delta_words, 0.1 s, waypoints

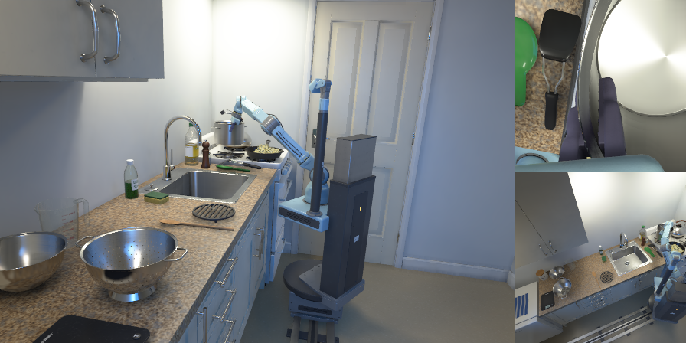R -163 330 2346, -36 93 -3, -23 -6 97, 6. Base. Camera 558, 1 25 97, 100 -4 0

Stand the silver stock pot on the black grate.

R right 1 down 45 near 1 tipaway 6 tipleft 1 close 6 B500500500
